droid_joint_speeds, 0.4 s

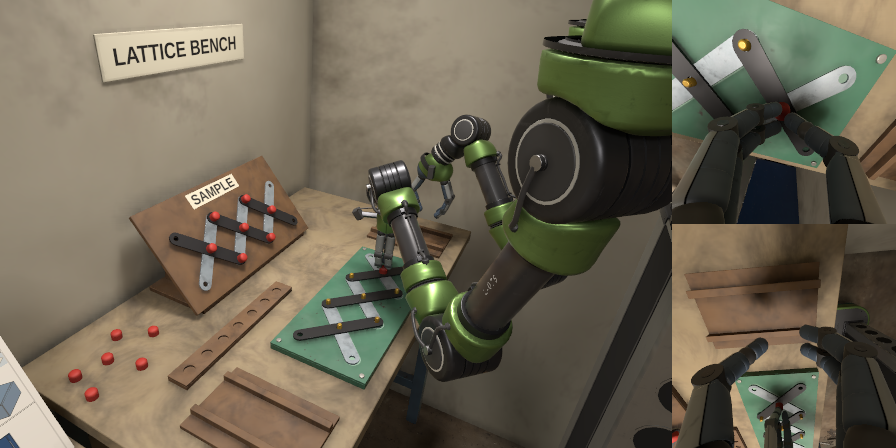R joints 35 -5 141 22 -101 156, 374 -376 95, -1 0 -100, -100 -1 1, 35, tips 0 -26 145, 12 25 146, -12 26 147. L joints -45 14 108 20 -89 152, 403 -151 44, -2 4 -100, 20 -98 -4, 2, tips 0 9 144, 12 -11 146, -12 -9 146. Torso joints 566. Base. Camera 119 702 613, 39 -79 -47, -88 -46 5

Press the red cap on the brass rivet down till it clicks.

[0.00, 0.01, -0.01, 0.00, 0.00, 0.00, 0.72, 0.000, 0.000, 0.000, 0.000, 0.000, 0.000, 0.000, 0.000, 0.000, 0.00, -0.03, -0.06, 0.00, 0.09, -0.03, 1.00, 0.000, -0.011, -0.007, 0.000, 0.011, -0.004, 0.000, 0.010, -0.005, 0.000, 0.000, 0.000, 0.000]
